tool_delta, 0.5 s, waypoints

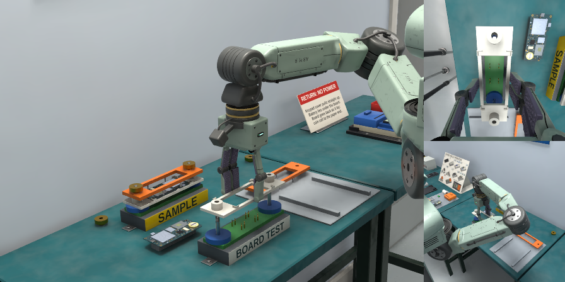R 44 501 1143, 0 100 0, -75 0 66, 58. Base. Camera 616, -1 33 94, 100 4 0

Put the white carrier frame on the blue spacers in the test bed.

R500500510500500500493 B500500500
